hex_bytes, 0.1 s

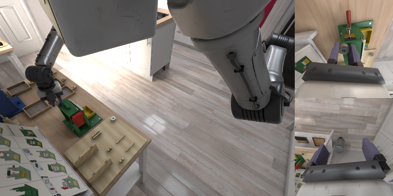R 476 407 518, -2 100 7, 91 5 -41, 94. L -451 562 505, 0 100 0, 85 0 53, 27. Base. Camera 721, 2 72 69, 100 -3 0

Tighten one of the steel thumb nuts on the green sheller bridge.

8008008008008008000008008008008008008008D2800800800
